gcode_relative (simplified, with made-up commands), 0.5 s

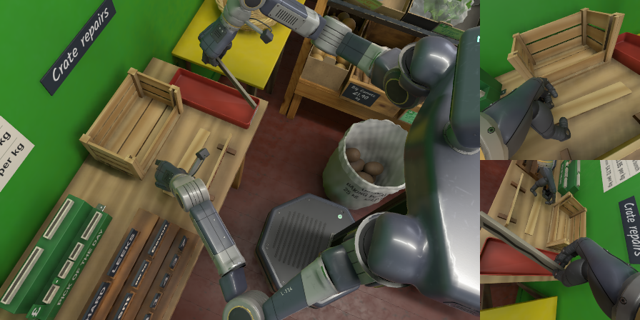R 584 -219 1055, 13 -24 -96, 47 87 -16, 3, tips 15 36 124, 23 54 125, 6 54 125, -10 42 56, -22 42 51. L 585 91 879, -3 -38 -93, -100 8 0, 30, tips 16 -16 107, 16 -78 108, 6 -43 74, -10 -40 66, -21 -39 60. Camera 327 400 1883, 9 -38 -92, -93 -36 6

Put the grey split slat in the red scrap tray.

T1 G91 G1 X34.3 Y-17.9 Z-20.4 A-8.9 B12.2 C13.1 S0.0
T2 G91 G1 X0.3 Y0.1 Z-14.9 A0.0 B0.0 C0.0 S30.5
